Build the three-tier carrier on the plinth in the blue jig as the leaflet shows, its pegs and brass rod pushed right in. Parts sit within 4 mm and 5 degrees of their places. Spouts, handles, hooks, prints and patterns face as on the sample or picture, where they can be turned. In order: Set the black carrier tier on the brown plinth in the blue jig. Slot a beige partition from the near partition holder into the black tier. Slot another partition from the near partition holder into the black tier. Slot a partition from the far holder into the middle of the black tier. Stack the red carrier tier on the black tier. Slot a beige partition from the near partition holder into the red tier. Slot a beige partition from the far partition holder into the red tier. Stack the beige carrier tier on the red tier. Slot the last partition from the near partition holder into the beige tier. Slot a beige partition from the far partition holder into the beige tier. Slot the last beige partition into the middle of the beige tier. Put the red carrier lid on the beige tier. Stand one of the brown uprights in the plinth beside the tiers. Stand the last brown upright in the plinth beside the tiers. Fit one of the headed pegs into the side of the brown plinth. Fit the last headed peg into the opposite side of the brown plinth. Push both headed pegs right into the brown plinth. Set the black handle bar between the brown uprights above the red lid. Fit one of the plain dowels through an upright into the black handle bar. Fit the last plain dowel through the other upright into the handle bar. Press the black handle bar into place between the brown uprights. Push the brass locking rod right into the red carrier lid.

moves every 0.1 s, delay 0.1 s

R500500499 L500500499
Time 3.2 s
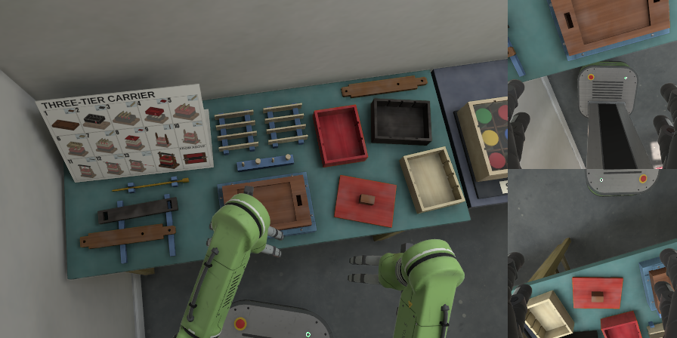C575 R567743256500600500401500515126t518426647i518574647m482574647r482426647e559708185 L491743275500600500599500485126t518574647i518426647m482426647r482574647e463708209

hold
L498501500500499501500
L495503500501498503500
L492505500502497505500
L490507501502496507500
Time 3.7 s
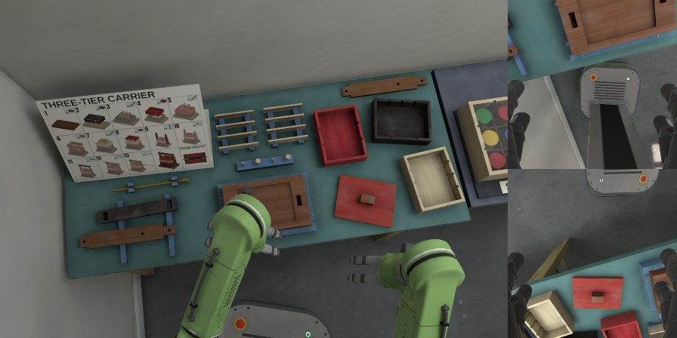C575 R567743256500600500401500515126t518426647i518574647m482574647r482426647e559708185 L490744275497600501599503487126t518574647i518426647m482426647r482574647e463709208

L487509501503495508500
L484510502504494510500e498504495
L482510503506494512500e497502494
L480511503507493514500e497503493
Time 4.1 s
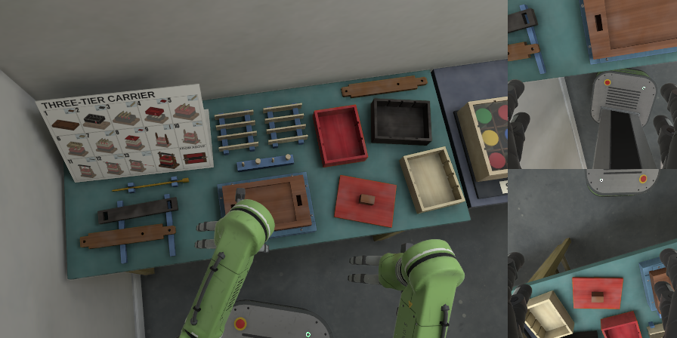C575 R567743256500600500401500515126t518426647i518574647m482574647r482426647e559708185 L483748276484599505598517495126t518574647i518426647m482426647r482574647e463710207

L477511504509492515500e496505493
L476509506511492516500e496505492
L475507508514493517500e495506492
L475504509516494518500e494508491
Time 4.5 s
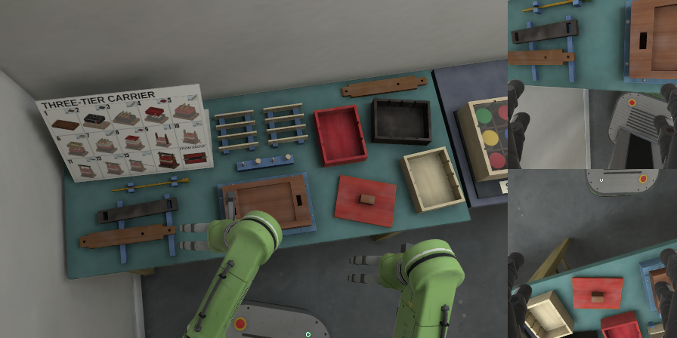C575 R567743256500600500401500515126t518426647i518574647m482574647r482426647e559708185 L473752279461591515592538510126t518574647i518426647m482426647r482574647e461712204

L476501510518495518500e493509490
L479497513521497517500e492508490
L483493515524499516500e490507489
L488490516527502515500e488507488
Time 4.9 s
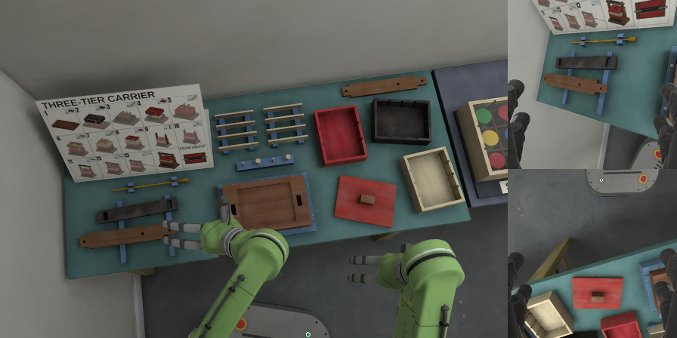C575 R567743256500600500401500515126t518426647i518574647m482574647r482426647e559708185 L463752285438570535579554529126t518574647i518426647m482426647r482574647e458715200

L494487517529506514500e486507487
L502483519529511513500e485507487
L512481519529517511500e484506487
L522482518527522510500e483504487
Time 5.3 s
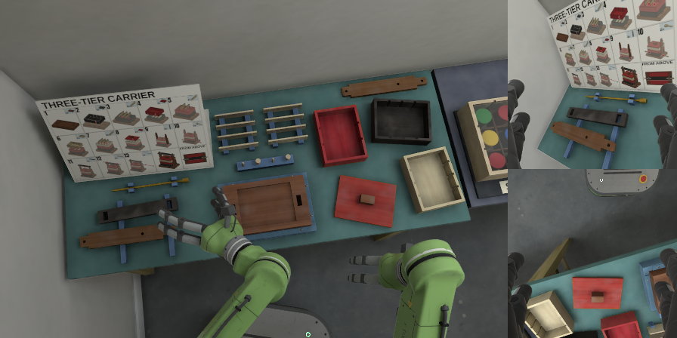C575 R567743256500600500401500515126t518426647i518574647m482574647r482426647e559708185 L461744294434536566572553544126t518574647i518426647m482426647r482574647e453718196

L531485516523526508500e484503488
L538490512518529508500e485502488
L545495507514532507500e485501488
L550503500510533506500e485500488
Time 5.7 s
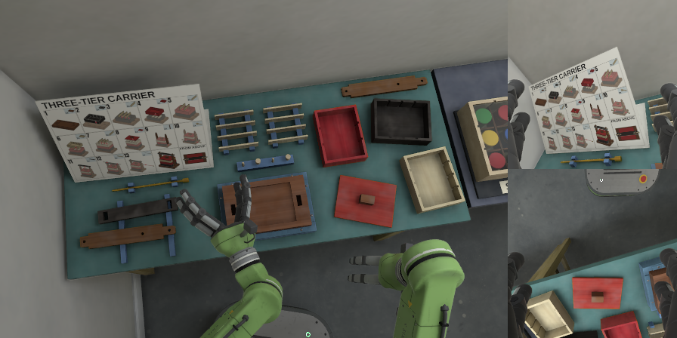C575 R567743256500600500401500515126t518426647i518574647m482574647r482426647e559708185 L477738301463504593581551530126t518574647i518426647m482426647r482574647e447720191

L553511494505534505500
L554516492501533505500
L551516494498530505500
L547512499496527505500
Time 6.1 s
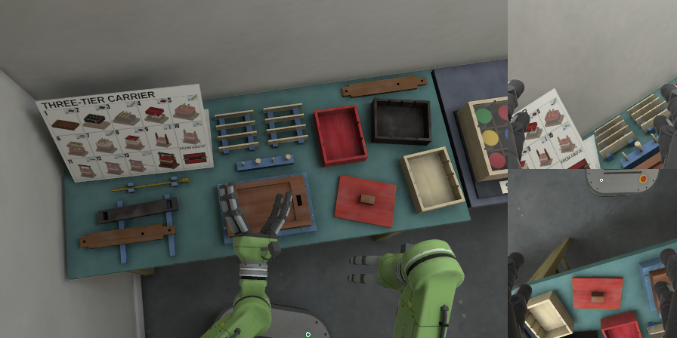C575 R567743256500600500401500515126t518426647i518574647m482574647r482426647e559708185 L501743299510498599583556493126t518574647i518426647m482426647r482574647e442720187

L542506504495524505500
L538503507495522504500
L534501506496521504500
L530501504496521505500
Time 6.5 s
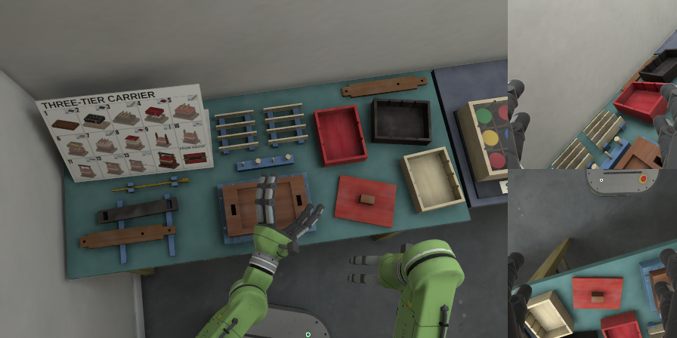C575 R567743256500600500401500515126t518426647i518574647m482574647r482426647e559708185 L520746301543506590571559463126t518574647i518426647m482426647r482574647e445722186

L525502502495520506500
L521502500495520506500
L517503498495520507500
L512504495495519507500
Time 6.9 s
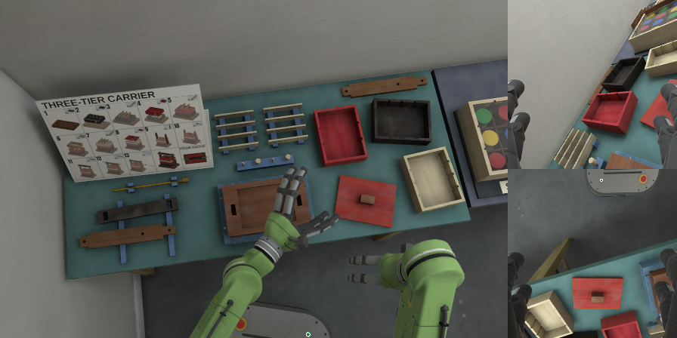C575 R567743256500600500401500515126t518426647i518574647m482574647r482426647e559708185 L531748300566516573551561440126t518574647i518426647m482426647r482574647e451724188

L508505493495518508500e512504509
L505507490495518509500e511504510
L501509488493518510500e510503511
L497512486491516512500e508503512
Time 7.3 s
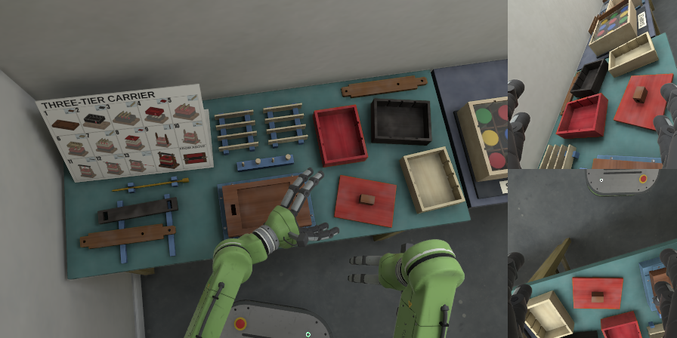C575 R567743256500600500401500515126t518426647i518574647m482574647r482426647e559708185 L535752296580530551525561425126t518574647i518426647m482426647r482574647e456725192

L492515485489514514500e507501512
Re500499500 L487518486488512516500e506501512
L481518488489509517500e505502512
L475518489489507518500e504501511
